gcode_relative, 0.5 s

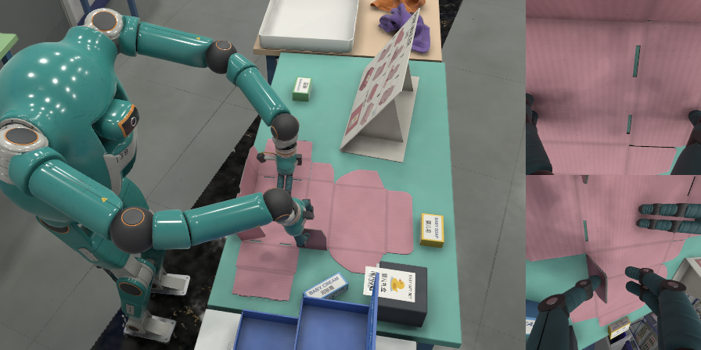R 647 -116 75, 21 43 -88, -11 90 42, 34, tips 0 -26 146, 12 24 147, -12 25 146. L 569 72 -4, 1 -1 -100, -1 100 -1, 126, tips 0 102 125, 12 -103 128, -12 -103 128. Base. Camera 750 -878 1139, -17 64 -75, 98 19 -6

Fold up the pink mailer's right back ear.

T1 G91 G1 X4.1 Y52.3 Z-34.1 A-10.4 B-0.6 C-2.4 S32.5
T1 M100 (thumb) 0.0 1.1 0.3
T2 M100 (index) 0.0 1.0 0.3
